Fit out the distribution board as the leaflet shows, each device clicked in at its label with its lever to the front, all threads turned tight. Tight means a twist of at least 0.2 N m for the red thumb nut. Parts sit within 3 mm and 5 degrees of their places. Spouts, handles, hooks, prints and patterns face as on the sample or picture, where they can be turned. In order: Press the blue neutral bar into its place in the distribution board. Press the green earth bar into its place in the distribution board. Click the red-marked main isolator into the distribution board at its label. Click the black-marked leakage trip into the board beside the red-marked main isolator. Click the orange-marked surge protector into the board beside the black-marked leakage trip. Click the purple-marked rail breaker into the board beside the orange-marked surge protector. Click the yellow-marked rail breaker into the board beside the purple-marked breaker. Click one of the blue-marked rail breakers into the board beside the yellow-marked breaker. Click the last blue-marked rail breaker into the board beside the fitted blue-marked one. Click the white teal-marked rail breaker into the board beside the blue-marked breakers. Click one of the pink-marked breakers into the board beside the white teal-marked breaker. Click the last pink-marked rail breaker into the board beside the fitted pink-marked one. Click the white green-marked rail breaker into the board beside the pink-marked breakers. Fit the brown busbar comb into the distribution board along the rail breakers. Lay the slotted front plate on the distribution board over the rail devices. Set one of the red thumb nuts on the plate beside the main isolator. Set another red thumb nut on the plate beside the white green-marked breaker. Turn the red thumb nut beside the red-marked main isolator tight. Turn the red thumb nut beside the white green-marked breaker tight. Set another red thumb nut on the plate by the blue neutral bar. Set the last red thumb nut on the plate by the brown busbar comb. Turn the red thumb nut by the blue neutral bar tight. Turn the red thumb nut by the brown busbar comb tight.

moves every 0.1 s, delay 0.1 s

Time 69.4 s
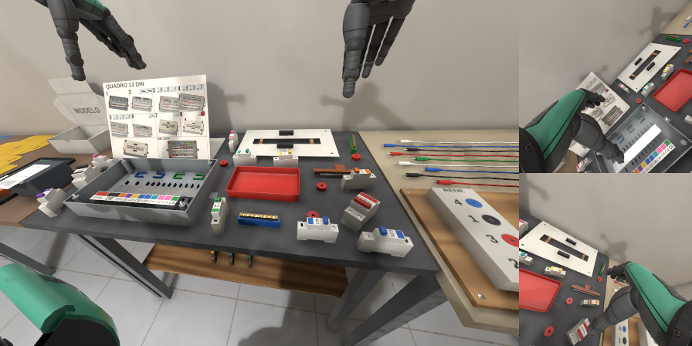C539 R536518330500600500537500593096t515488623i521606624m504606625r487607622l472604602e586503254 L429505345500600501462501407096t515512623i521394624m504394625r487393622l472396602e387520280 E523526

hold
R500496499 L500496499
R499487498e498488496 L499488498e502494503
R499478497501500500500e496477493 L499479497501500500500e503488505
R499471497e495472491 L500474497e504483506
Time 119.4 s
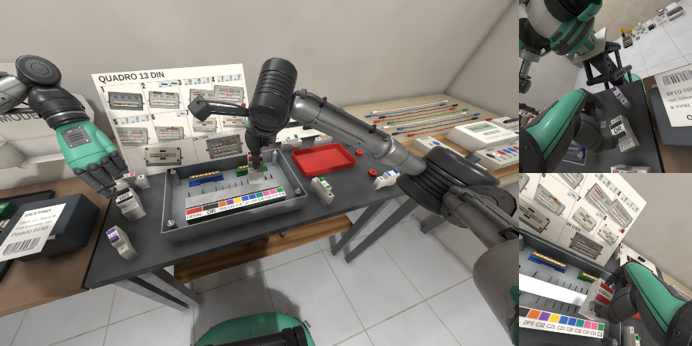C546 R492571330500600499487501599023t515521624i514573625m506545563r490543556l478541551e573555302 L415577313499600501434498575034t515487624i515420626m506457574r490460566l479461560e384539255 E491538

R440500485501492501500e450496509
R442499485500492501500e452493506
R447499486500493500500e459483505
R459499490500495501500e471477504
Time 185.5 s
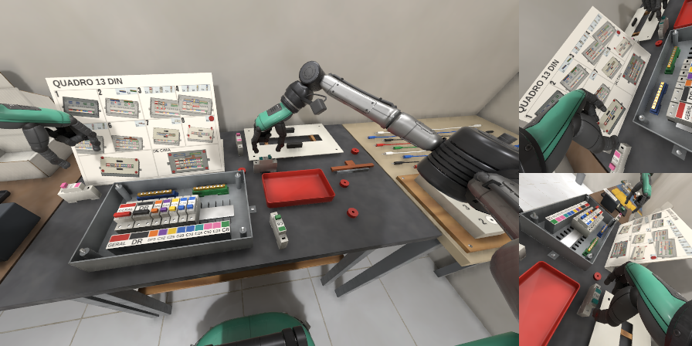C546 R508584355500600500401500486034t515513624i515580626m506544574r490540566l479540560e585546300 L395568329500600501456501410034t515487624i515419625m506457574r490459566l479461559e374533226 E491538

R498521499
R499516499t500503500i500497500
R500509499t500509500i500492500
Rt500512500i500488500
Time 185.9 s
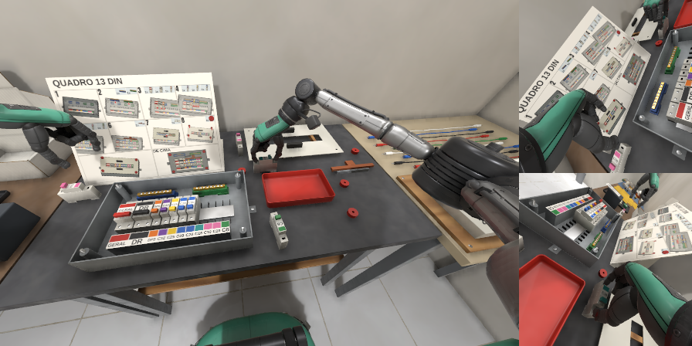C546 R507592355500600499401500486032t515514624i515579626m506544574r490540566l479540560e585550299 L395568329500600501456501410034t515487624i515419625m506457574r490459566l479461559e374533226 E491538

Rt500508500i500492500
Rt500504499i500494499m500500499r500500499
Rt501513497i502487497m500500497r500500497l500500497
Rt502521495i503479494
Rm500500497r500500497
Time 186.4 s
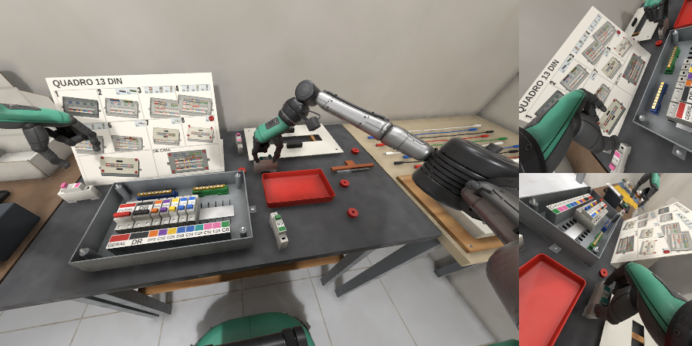C546 R507592355499600500401499486024t515520624i515573626m507544573r490540564l479540558e585550299 L395568329500600501456501410034t515487624i515419625m506457574r490459566l479461559e374533226 E491538

Rt502523494i503478494m500500497r500500497l501501498
Ri502479494m500500497l501501498
Rm500500497r500500497l501501498
Rm500500497r500500497l500500498
hold
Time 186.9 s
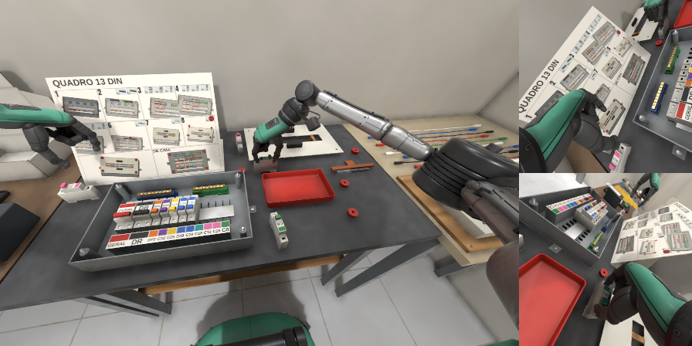C546 R507592355499600500401499486023t515520624i515572625m507544569r490540561l479541555e585550299 L395568329500600501456501410034t515487624i515419625m506457574r490459566l479461559e374533226 E491538

R500498500m500500497r500501497l500500498 L499500499500501500500
R500490500 L494503498500508500500
R499479499500501500500t501522495m500500497l500501498 L487508496500518500500
R496465496500504500500e504484502 L477514494500530500500
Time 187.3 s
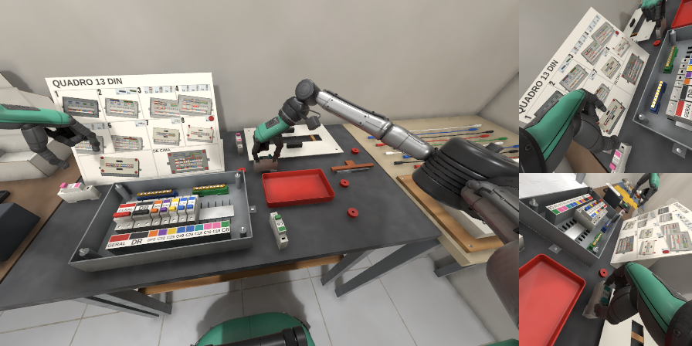C546 R507591355499600500401499486023t515521624i515573625m507544565r490540558l479541553e585549299 L393568329500600501452501412034t515487624i515419625m506457574r490459566l479461559e374533227 E491538

R492457492500509499500m500501498r500501499 L469517492500540500500
R484461483500517499500 L467518491500544500500
R478472476500524500500 L470518491500541500500
R479485477500523501500r499502499 L478515493500530500500
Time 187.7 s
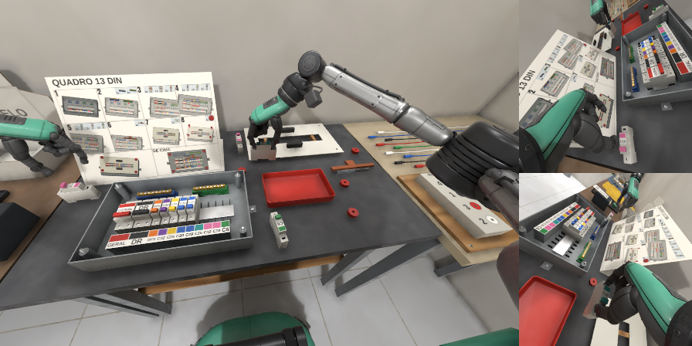C546 R503575351500600500400500500023t515520624i515572625m507545563r490541556l478541551e588542299 L382575326500600501414500449034t515487624i515419625m506457574r490459566l479461559e376535236 E491538

R484493481500518501500 L487511496500519501500
R485498483499517500500 L494505498500509501500
R483499481499519500500
R475499473500526500500 L500500500
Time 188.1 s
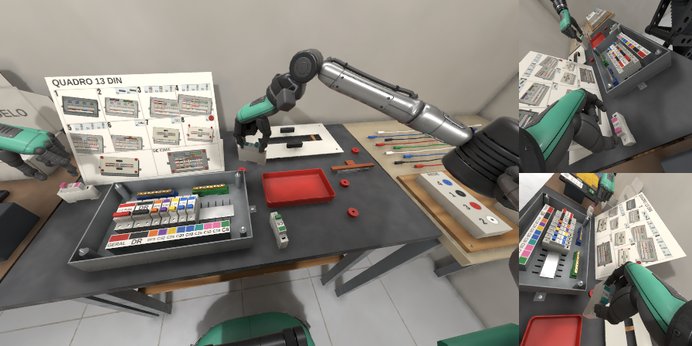C546 R495571342500600500405500530023t515520624i515572625m507545563r490543556l478542551e591540298 L375580324500600501402500479034t515487624i515419625m506457574r490459566l479461559e379537245 E491538

R467500465500534500500e485488508
R462499459500540500500
R460498458500543501500
R461499459500542501500
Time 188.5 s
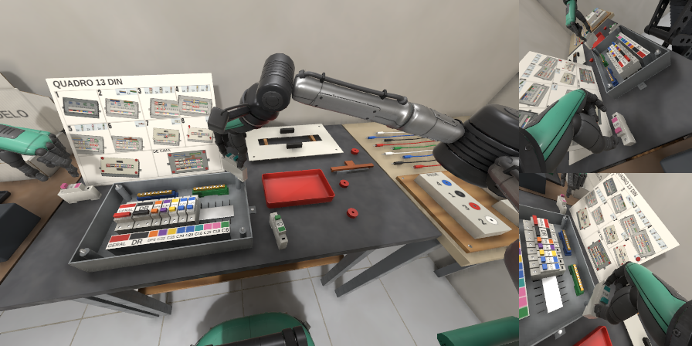C546 R480571326500600499434501575023t515520624i515572625m507545563r490543556l478542551e578535304 L375581324500600501402500479034t515487624i515419625m506457574r490459566l479461559e379537246 E491538

R464499462500539500500e431488514
R472499471500531500500e440489507
R481499480500521500500e458489502
R491499490500511500500e478491500
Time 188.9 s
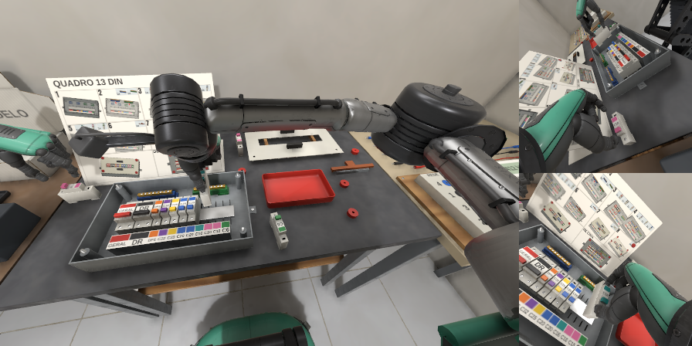C546 R467571312499600500479500598023t515520624i515572625m507545563r490543556l478542551e555531307 L375581324500600501402500478034t515487624i515419625m506457574r490459566l479461559e379537245 E491538

hold
hold
hold
R500499499
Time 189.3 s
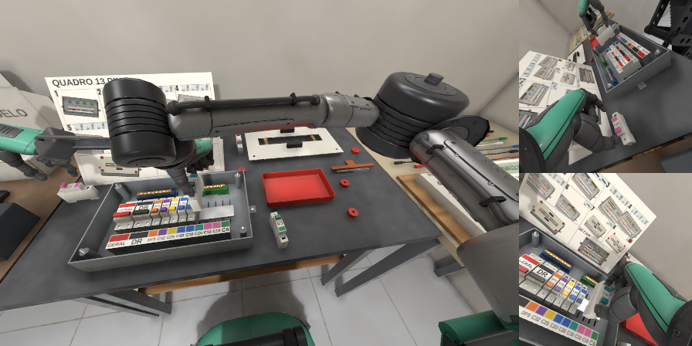C546 R465571310499600500485500599023t515520624i515572625m507545563r490543556l478542551e553529307 L375580324500600501402500478034t515487624i515419625m506457574r490459566l479461559e379537245 E491538

hold
hold
hold
R499511500499500500500
R498523501
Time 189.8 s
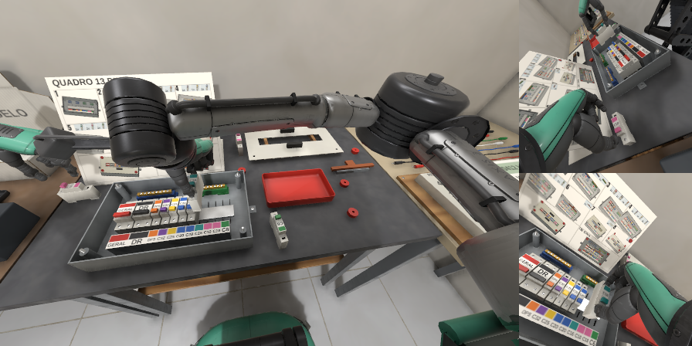C546 R465571310499600500485500599023t515520624i515572625m507545563r490543556l478542551e553529307 L375580324500600501402500478034t515487624i515419625m506457574r490459566l479461559e379537245 E491538

R499532501
R500535500
R499530499
R498521499e497506499
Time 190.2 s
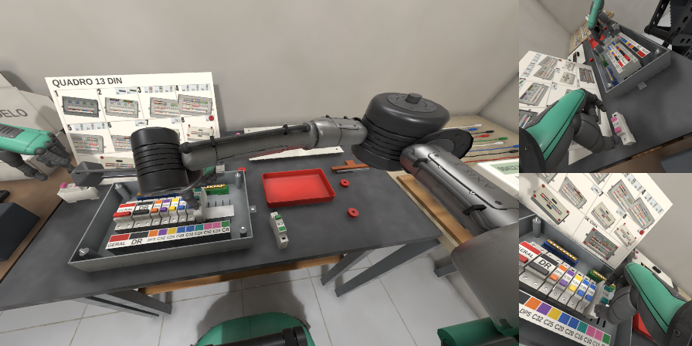C546 R465585310500600499485501599023t515520624i515572625m507545563r490543556l478542551e553536307 L375580324500600501402500478034t515487624i515419625m506457574r490459566l479461559e379537245 E491538

R498514500
R500511500500500500500
R501510500
R501510499 L500501500
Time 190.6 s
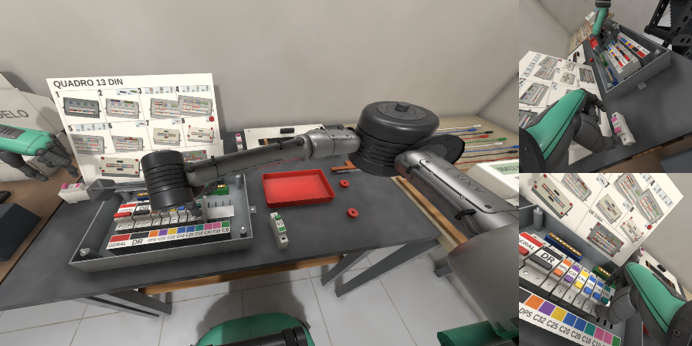C546 R464591310499600499485501599023t515520624i514572625m507545563r490543556l478542551e552539307 L375581324500600501402500478034t515487624i515419625m506457574r490459566l479461559e379537246 E491538

R501514499 L500507500
R501517500 L499514501
R501517500 L499520501499500500500
L499522502
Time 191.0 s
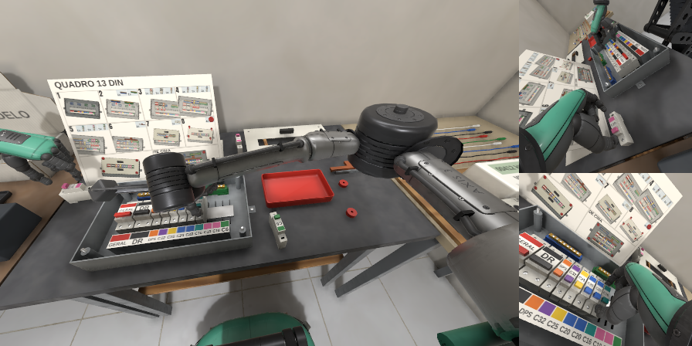C546 R463592311498600499485500599023t514521624i514573625m507545563r490543556l478542551e552540308 L375586324500600500402500478034t515487624i515419625m506457574r490459566l479461559e378539247 E491538

R501512499 L499520502
R501506499 L499515502t500497500i500503500
R501501499 L499508502t500492500i500508500
R500496499 Lt500488500i500512500
